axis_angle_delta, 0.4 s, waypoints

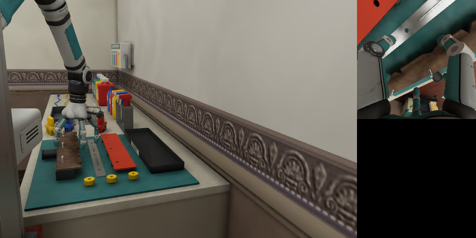R 581 -97 71, -2 11 -99, -20 97 11, 141, tips 0 -78 147, 74 -24 147, 46 63 147, -46 64 146, -75 -24 146. Camera -502 -309 411, 96 -17 -23, -17 -99 3

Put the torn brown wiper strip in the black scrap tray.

position: -0.1 0.4 -1.4; rotation: -0.33 -0.88 -0.34 0.1; thumb: 0.0 0.0 0.0; index: 0.0 0.0 0.0; middle: 0.0 -0.1 0.0; ring: 0.0 0.0 0.0; little: 0.1 0.0 0.1
